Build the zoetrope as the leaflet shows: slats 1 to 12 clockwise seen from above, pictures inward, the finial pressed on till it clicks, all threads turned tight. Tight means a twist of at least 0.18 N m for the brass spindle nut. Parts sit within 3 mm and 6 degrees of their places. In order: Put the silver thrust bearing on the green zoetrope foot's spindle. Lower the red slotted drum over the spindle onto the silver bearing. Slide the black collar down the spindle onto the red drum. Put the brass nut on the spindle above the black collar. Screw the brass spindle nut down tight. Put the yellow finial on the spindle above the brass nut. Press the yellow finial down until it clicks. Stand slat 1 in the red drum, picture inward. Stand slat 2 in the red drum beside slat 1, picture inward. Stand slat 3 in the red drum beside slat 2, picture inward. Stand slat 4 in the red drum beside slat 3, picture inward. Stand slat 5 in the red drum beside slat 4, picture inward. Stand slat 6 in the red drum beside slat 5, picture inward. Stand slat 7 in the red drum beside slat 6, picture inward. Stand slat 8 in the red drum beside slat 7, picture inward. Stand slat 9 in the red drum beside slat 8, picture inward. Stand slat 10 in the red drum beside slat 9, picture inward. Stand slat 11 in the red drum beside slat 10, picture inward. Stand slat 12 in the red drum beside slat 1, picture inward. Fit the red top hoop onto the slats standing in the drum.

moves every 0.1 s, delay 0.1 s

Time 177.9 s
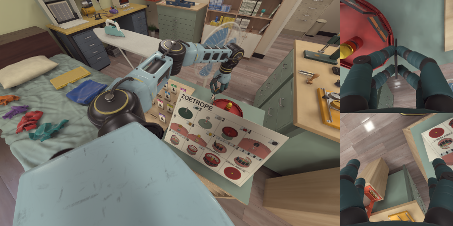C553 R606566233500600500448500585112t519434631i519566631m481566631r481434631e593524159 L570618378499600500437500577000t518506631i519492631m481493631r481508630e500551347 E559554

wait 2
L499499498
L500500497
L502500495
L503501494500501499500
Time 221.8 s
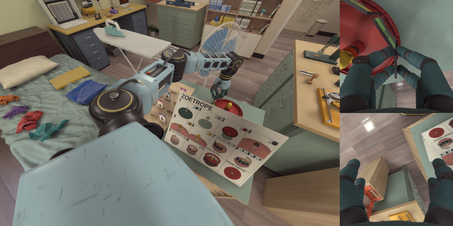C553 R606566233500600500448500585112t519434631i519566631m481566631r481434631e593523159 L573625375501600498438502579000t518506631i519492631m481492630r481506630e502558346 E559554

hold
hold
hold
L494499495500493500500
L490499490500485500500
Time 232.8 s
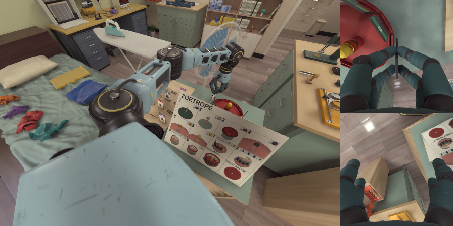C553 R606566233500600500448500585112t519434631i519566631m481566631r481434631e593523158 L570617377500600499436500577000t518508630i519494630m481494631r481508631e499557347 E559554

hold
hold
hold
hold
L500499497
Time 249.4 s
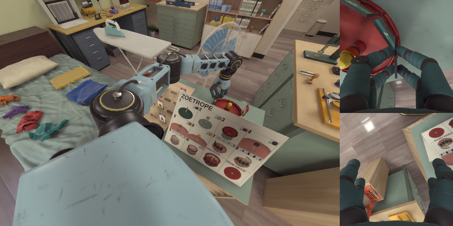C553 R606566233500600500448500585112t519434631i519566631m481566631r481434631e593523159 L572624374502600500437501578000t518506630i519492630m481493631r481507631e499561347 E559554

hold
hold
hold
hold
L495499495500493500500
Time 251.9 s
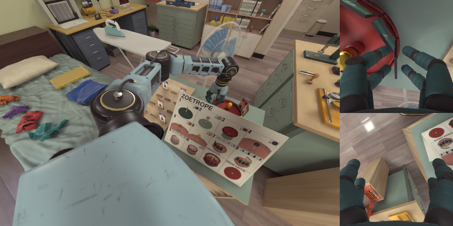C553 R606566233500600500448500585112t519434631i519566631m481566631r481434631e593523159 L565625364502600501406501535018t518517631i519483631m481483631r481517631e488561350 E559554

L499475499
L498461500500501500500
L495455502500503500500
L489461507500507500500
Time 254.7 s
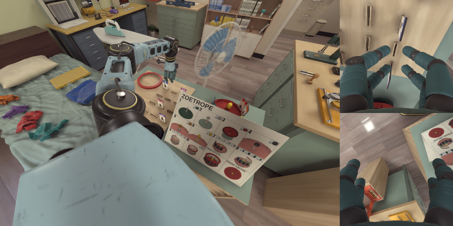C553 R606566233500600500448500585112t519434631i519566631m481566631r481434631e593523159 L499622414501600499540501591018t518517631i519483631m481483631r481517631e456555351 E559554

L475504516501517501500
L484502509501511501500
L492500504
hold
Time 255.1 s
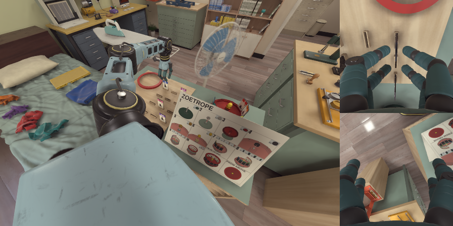C553 R606566233500600500448500585112t519434631i519566631m481566631r481434631e593523158 L493624418500600499553500585018t518517631i519483631m481483631r481517631e457556351 E559554

hold
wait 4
L501499499
hold
hold
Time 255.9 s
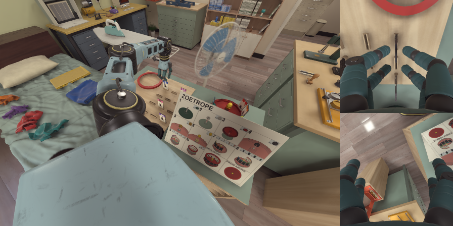C553 R606566233500600500448500585112t519434631i519566631m481566631r481434631e593523159 L492624418500600500554500584018t518517631i519483631m481483631r481517631e457556351 E559554

hold
L500499498
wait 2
L499508498
L499517498
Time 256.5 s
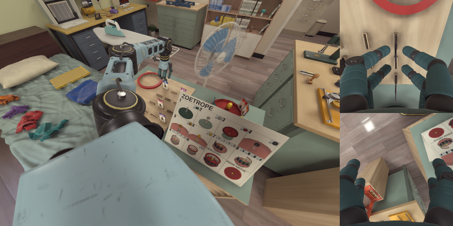C553 R606566233500600500448500585112t519434631i519566631m481566631r481434631e593523159 L493624418500600500554500584018t518517631i519483631m481483631r481517631e458556351 E559554

L499526498
L499530499t500496500i500506500m500505500r500495500
L499525499
L499517499t500496500i500506500m500506500
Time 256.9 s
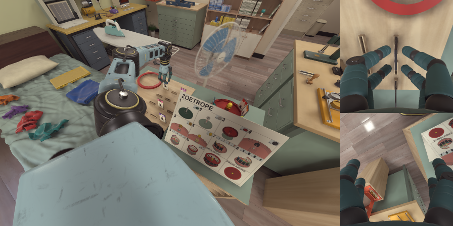C553 R606566233500600500448500585112t519434631i519566631m481566631r481434631e593523159 L492632418500600500554501584014t518515631i519485631m481485631r481515631e459558351 E559554

L499508498t500496500i500506500m500506500r500495500
Lt500496500i500506500m500506500r500495500
Lt500496500i500506500m500506500r500495500
Lt500496500m500505499r500495500
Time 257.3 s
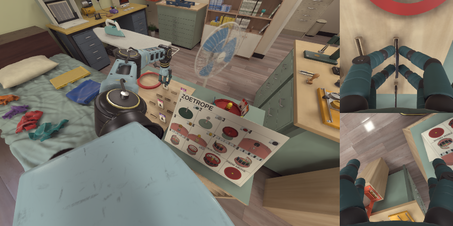C553 R606566233500600500448500585112t519434631i519566631m481566631r481434631e593523158 L492635418500600500554500584002t518510631i519492632m481491631r481510631e461560351 E559554

Lt500497499i500506497m500506497r500495498
Lt500492496i500515492m500515492r500486493
Lt500486492i500524485m500523486r500477486
Lt500485491i500525484m500524485r500475485
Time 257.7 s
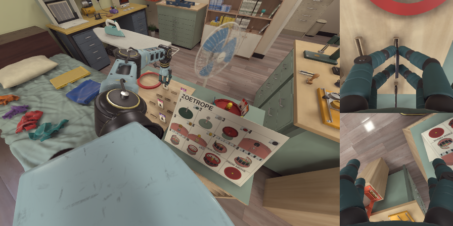C553 R606566233500600500448500585112t519434631i519566631m481566631r481434631e593523159 L492635418500600500554500584000t518509631i519494631m481493631r481508631e460560351 E559554

L500497499t500485492i500524485r500476486
L499488499t500486493
L500476498
L504463496500498499500
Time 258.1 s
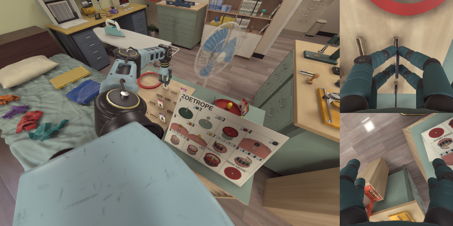C553 R606566233500600500448500585112t519434631i519566631m481566631r481434631e593523159 L492634418500600500554500584000t518508630i519494631m481494631r481508631e460559351 E559554

L509454493500495499500
L520456488500490500500
L531461482500485500500e499488501
L542468476500480500500
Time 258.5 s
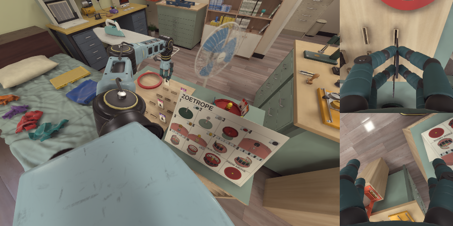C553 R606566233500600500448500585112t519434631i519566631m481566631r481434631e593523159 L496621416500600500549500587000t518508630i519494631m481494631r481508631e457556351 E559554

L550472472500477500500
L554475470500475500500
L556477469499474500500
L556480469499474500500
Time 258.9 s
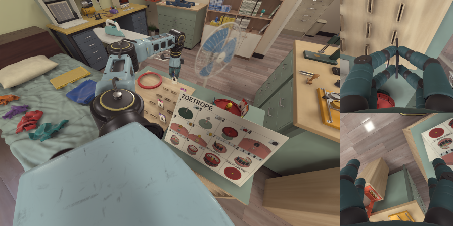C553 R606566233500600500448500585112t519434631i519566631m481566631r481434631e593523159 L511613408500600501527499596000t518508630i519494631m481494631r481508631e458553351 E559554

L556483469499473500500
L556484469500473500500
L557485469500473499500
L557485469500474499500
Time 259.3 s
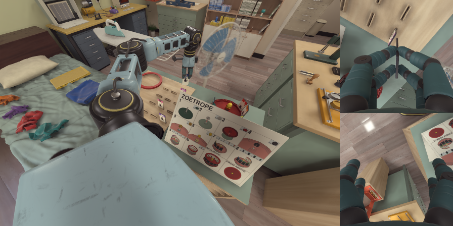C553 R606566233500600500448500585112t519434631i519566631m481566631r481434631e593523159 L528608399499600500499500600000t518508630i519494631m481494631r481508631e466553353 E559554

L556485468500474499500
L556484468500474500500e543494499
L556484468500473500500e544495496
L556484469500473500500e548493494
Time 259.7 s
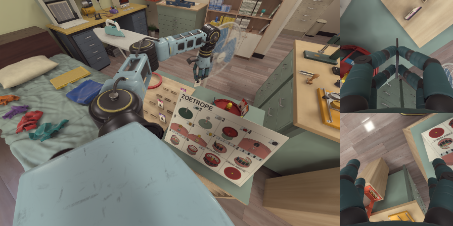C553 R606566233500600500448500585112t519434631i519566631m481566631r481434631e593523159 L546603390500600500471500596000t518508630i519494631m481494631r481508631e477553353 E559554

L555485469500474499500
L551487471500476499500
L545491474500479499500
L534503481500484500500
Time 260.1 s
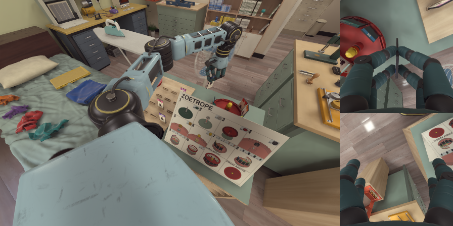C553 R606566233500600500448500585112t519434631i519566631m481566631r481434631e593523159 L562599381500600500447500585000t518508630i519494631m481494631r481508631e491551351 E559554

L522517487500489500500
L512535492
L505548496501497499500
L501548498
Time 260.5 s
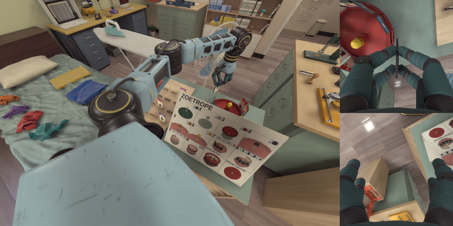C553 R606566233500600500448500585112t519434631i519566631m481566631r481434631e593523159 L570604377499600500437500577000t518508630i519494631m481494631r481508631e499552348 E559554

L499540499
L498526499i500523486r500476485
L498514499
hold
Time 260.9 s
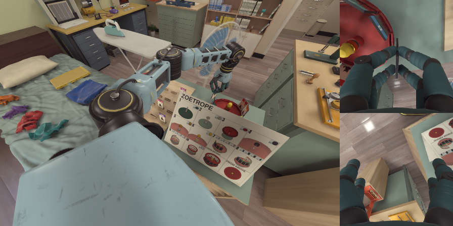C553 R606566233500600500448500585112t519434631i519566631m481566631r481434631e593523158 L570617377500600500436500577000t518508630i519494631m481494631r481508631e499557347 E559554

hold
L499500499
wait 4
L498499499
hold
hold
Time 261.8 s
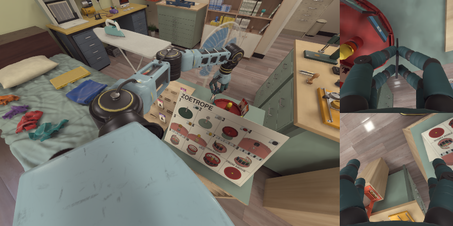C553 R606566233500600500448500585112t519434631i519566631m481566631r481434631e593523159 L570618377500600500436500577000t518508630i519494631m481494631r481508630e499558348 E559554

hold
L499500499
L500500497
L501501495500499500500
L502501493
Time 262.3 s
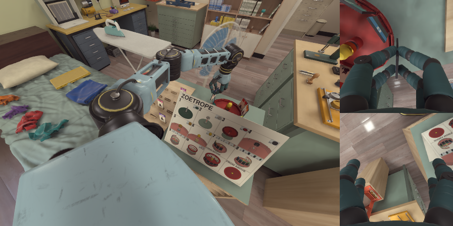C553 R606566233500600500448500585112t519434631i519566631m481566631r481434631e593523159 L570618377500600500436500577000t518508630i519494631m481494631r481508630e499558348 E559554

L503501493499498499500
L503502493
L503502493
L503503493500499499500
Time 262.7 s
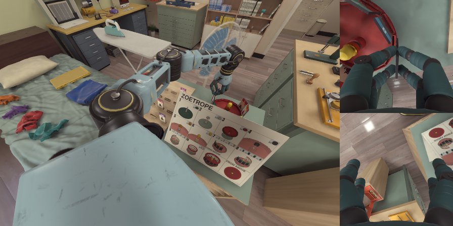C553 R606566233500600500448500585112t519434631i519566631m481566631r481434631e593523159 L571618375501600500435501576000t518508630i519494631m481494631r481508630e499558347 E559554

L502504494
L501505495500499499500
L500506497
L499507498
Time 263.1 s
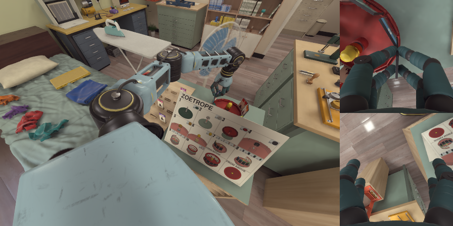C553 R606566233500600500448500585112t519434631i519566631m481566631r481434631e593523159 L572620374501600500434501575000t518508630i519494631m481494631r481508630e499559347 E559554

L499507499
L499507499
L499507499
L499507499
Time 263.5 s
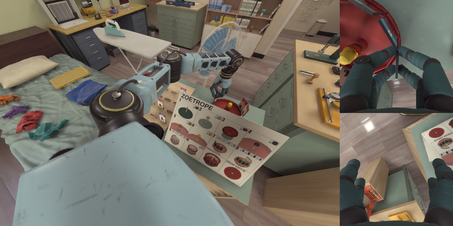C553 R606566233500600500448500585112t519434631i519566631m481566631r481434631e593523159 L572622374502600500434502575000t518508630i519494631m481494631r481508630e499560347 E559554

L499507499
L499506499
L499505499
hold
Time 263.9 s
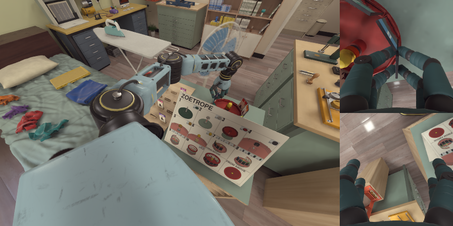C553 R606566233500600500448500585112t519434631i519566631m481566631r481434631e593523159 L572625374502600499434501575000t518508630i519494631m481494631r481508630e499561347 E559554

hold
hold
L495499495500492500500
L491499491500485500500
L487499487500479500500
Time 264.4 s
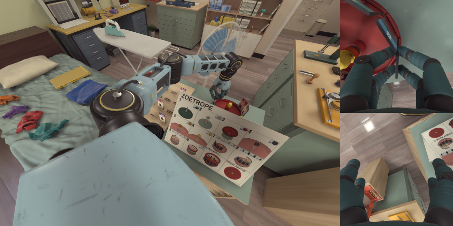C553 R606566233500600500448500585112t519434631i519566631m481566631r481434631e593523159 L572625373502600500433501574000t518508630i519494631m481494631r481508630e499561347 E559554

L486499485500476500500
L487500483500475500500
L488500482500475500500
L489500481500475500500
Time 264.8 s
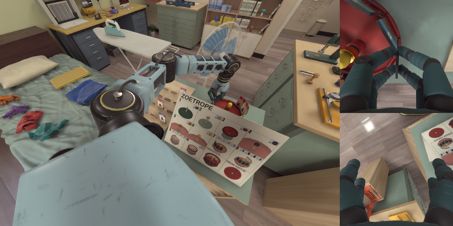C553 R606566233500600500448500585112t519434631i519566631m481566631r481434631e593523159 L568625369502600501416501554000t518508630i519494631m481494631r481508630e492562349 E559554

L491499482499476500500t500490496i500518490m500518490r500481489
L493499486499482500500t500497499i500506497m500506497r500493497
Lt500501500i500499500m500499500r500501500
Lt500503500i500497500m500497500r500503500
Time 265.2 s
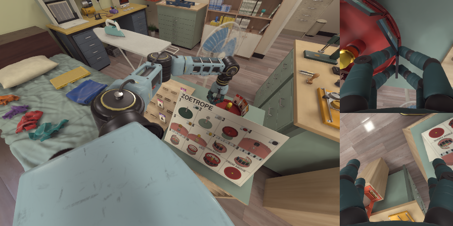C553 R606566233500600500448500585112t519434631i519566631m481566631r481434631e593523159 L566625364502600501406501534000t518509630i519494631m481493631r481508631e489562350 E559554

Lt500505500i500495500m500496500r500505500
Lt500508500i500490500m500491500r500508500
Lt500505500
Lt500502501i500494500m500495500r500504500
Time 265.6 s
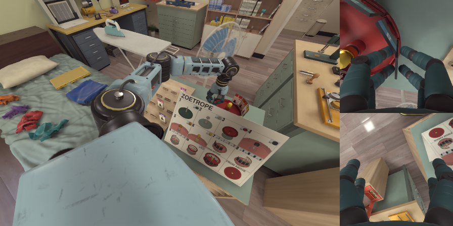C553 R606566233500600500448500585112t519434631i519566631m481566631r481434631e593523159 L565625363502600500405501530010t518514630i519488631m481488631r481513631e489562350 E559554

Li500498500
hold
hold
hold
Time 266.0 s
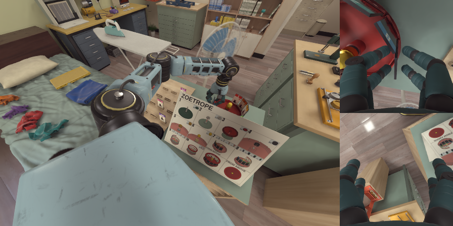C553 R606566233500600500448500585112t519434631i519566631m481566631r481434631e593523159 L565625363502600500405502530018t518517631i519483631m481483631r481517631e489562350 E559554

hold
L499489499
L499477500
L498463501
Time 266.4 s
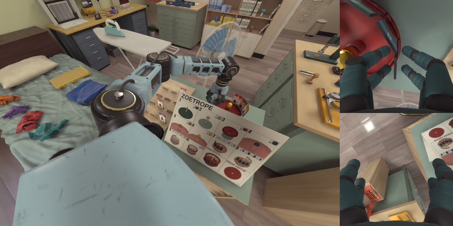C553 R606566233500600500448500585112t519434631i519566631m481566631r481434631e593523159 L565625363502600500405501530017t518517631i519483631m481483631r481517631e489562350 E559554

L495455502500502500500
L488461507500506501500
L480472513500510501500
L469487521500516501500
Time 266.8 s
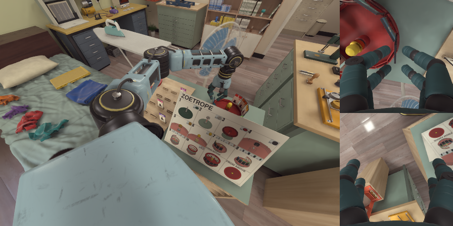C553 R606566233500600500448500585112t519434631i519566631m481566631r481434631e593523159 L564612365502600501406501533017t518517631i519483631m481483631r481517631e486557352 E559554

L460498527500521500500
L454504530500524500500
L451507529500525500500
L452507526500526501500
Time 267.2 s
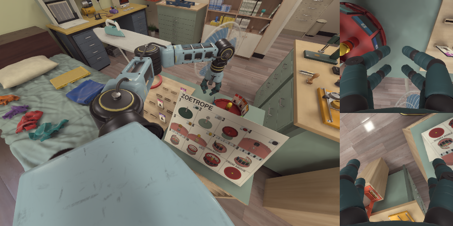C553 R606566233500600500448500585112t519434631i519566631m481566631r481434631e593523159 L554611372502600500413501550017t518517631i519483631m481483631r481517631e478556353 E559554

L453507521500526501500
L455506515500527501500
L455506510500527501500
L456506507500527501500
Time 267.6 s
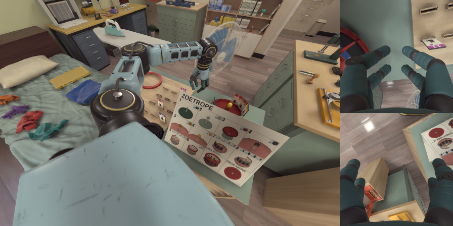C553 R606566233500600500448500585112t519434631i519566631m481566631r481434631e593523159 L540613379502600500430501572017t518517631i519483631m481483631r481517631e467556353 E559554

L456506506500526501500
L458506502500526500500
L459506498500526500500
L460505492500526500500
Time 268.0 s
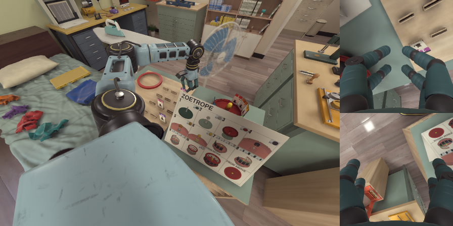C553 R606566233500600500448500585112t519434631i519566631m481566631r481434631e593523159 L527615381501600500453501588017t518517631i519483631m481483631r481517631e456554351 E559554

L461505486500526501500
L463505480500526501500
L465506476500527501500
L466506473500527500500
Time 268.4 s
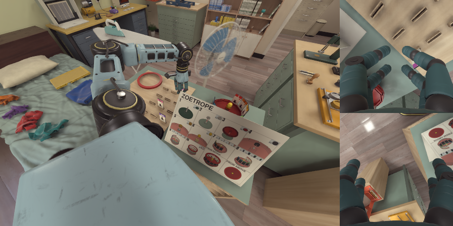C553 R606566233500600500448500585112t519434631i519566631m481566631r481434631e593523159 L515617378501600500479500598017t518517631i519483631m481483631r481517631e445551347 E559554

L466506470500527500500
L467506467500526500500
L468506463500526501500
L469507457499526501500e471488477
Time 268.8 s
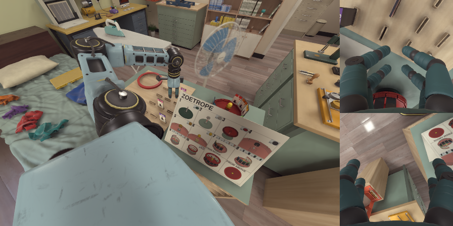C553 R606566233500600500448500585112t519434631i519566631m481566631r481434631e593523159 L505619370501600501508499600017t518517631i519483631m481483631r481517631e435547341 E559554

L470507453499526501500
L472507449499526500500
L474508449499525500500
L479506455499521500500
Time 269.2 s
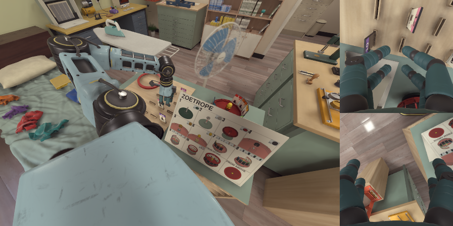C553 R606566233500600500448500585112t519434631i519566631m481566631r481434631e593523159 L495622357500600501535499594017t518517631i519483631m481483631r481517631e426543334 E559554

L484505465499516500500
L490503478
L495501488500505500500
hold
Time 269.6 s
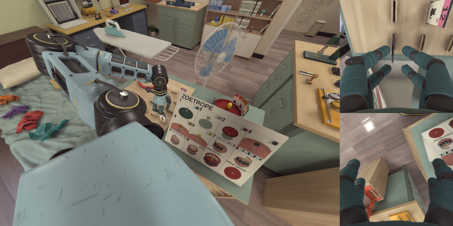C553 R607566233500600500448500585112t519434631i519566631m481566631r481434631e594523159 L490624346500600500553500585017t518517631i519483631m481483631r481517631e421539328 E559554

hold
L499500499
hold
L499501499
L499508499
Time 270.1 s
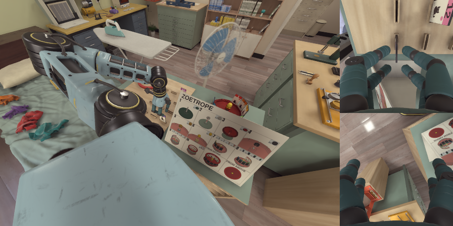C553 R606566233500600500448500585112t519434631i519566631m481566631r481434631e593523159 L489624344500600500554500584017t518517631i519483631m481483631r481517631e421539327 E559554

L500517500
L500526500
L500530500t500495500i500505500m500505500r500496500
L499525499
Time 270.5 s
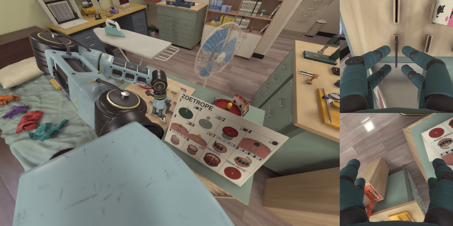C553 R607566233500600500448500585112t519434631i519566631m481566631r481434631e593523159 L489629345500600500554500584017t518516631i519483631m481483631r481517631e422539329 E559554

L499517499500500500500t500494500i500505500m500505500r500496500
Lt500494500i500505500m500505500r500496500
L499504499t500494500i500505500m500505500r500496500
Lt500494500i500505500m500505500r500496500
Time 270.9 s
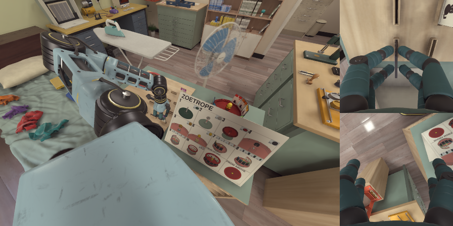C553 R606566233500600500448500585112t519434631i519566631m481566631r481434631e593523159 L489635344500600500554500584003t518509631i519489631m481490631r481512631e425541332 E559554

L500500499t500499500i500501500m500505500r500496500
Lm500500499r500496500
Lm500500499r500498500
Lt500491496i500511495m500511495r500492496
Lt500485493i500521490m500521490r500483491
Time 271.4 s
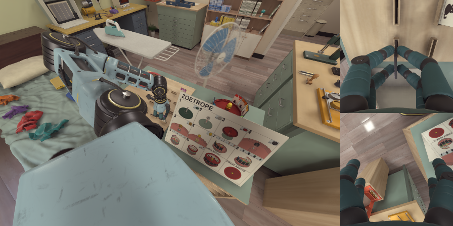C553 R607566233500600500448500585112t519434631i519566631m481566631r481434631e593523159 L489635345500600500554500584002t518508632i519490632m481491631r481509631e425541332 E559554

Lt500481490i500527485m500527485r500477486
hold
L499493499m500525486
L499482499e494501492
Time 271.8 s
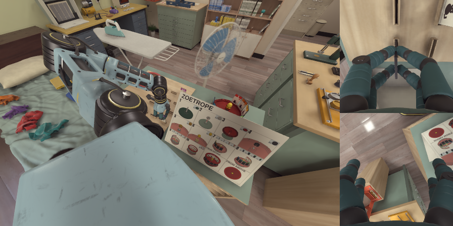C553 R606566233500600500448500585112t519434631i519566631m481566631r481434631e593523159 L489635345500600500554500584000t518506631i519492631m481493631r481507630e425541332 E559554

L501470501500499500500
L503460505500497500500
L509459515500494500500
L516464529500489500500
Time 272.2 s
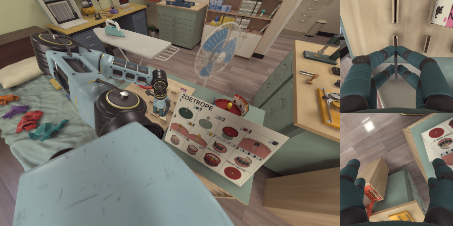C553 R606566233500600500448500585112t519434631i519566631m481566631r481434631e594523159 L490625346500600500552500585000t518506631i519492631m481493631r481507630e422540329 E559554

L525471543500484500500
L533476554500479500500
L540479557500476500500
L544481555500474500500
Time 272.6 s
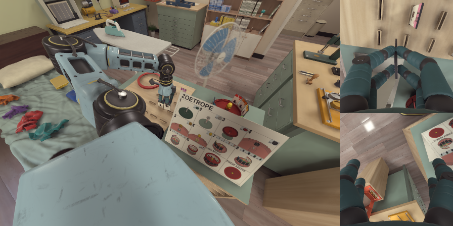C553 R607566234500600500448500585112t519434631i519566631m481566631r481434631e594523159 L498617359500600500538500592000t518506631i519492631m481493631r481507630e426542334 E559554

L548481550501473500500
L551482544501472500500
L554482537501472500500
L558483531501472500500
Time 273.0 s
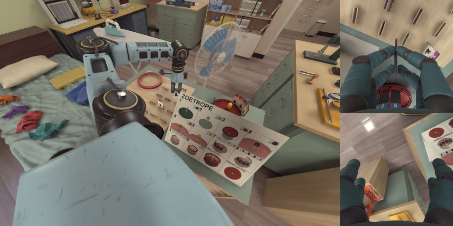C553 R606566233500600500448500585112t519434631i519566631m481566631r481434631e593523159 L512612374500600499511501599000t518506631i519492631m481493631r481507630e440548344 E559554

L560483524501473500500e562514521
L563483518502473500500e563510516
L565483511502473500500e566504512
L568482505502472500500e569503507
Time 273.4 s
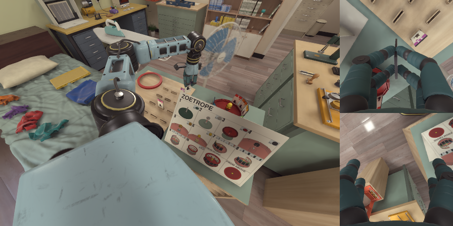C553 R606566233500600500448500585112t519434631i519566631m481566631r481434631e593523159 L530607382499600499482501598000t518506631i519492631m481493631r481507630e458553351 E559554

L570481498502472500500
L572481491502473500500
L570482486502475499500
L566484483502477499500
